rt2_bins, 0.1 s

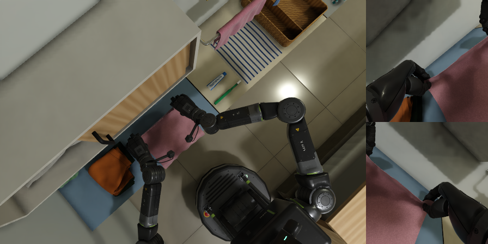R 685 -90 76, 40 6 -91, 90 13 41, 0, tips 16 45 122, 21 57 125, 4 57 125, -13 52 122, -28 54 109. L 687 137 75, 40 -5 -91, -91 12 -40, 0, tips 15 -44 123, 21 -55 126, 4 -52 125, -13 -48 122, -27 -50 109. Base. Camera 508 28 1179, 9 -8 -99, -67 -74 0

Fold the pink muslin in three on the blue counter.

0 128 128 128 128 128 128 255 128 128 128 128 128 128 128 128 128 128 128 128 128 128 128 128 128 128 128 128 128 255 128 128 128 128 128 128 128 128 128 128 128 128 128 128 128 128 128 128
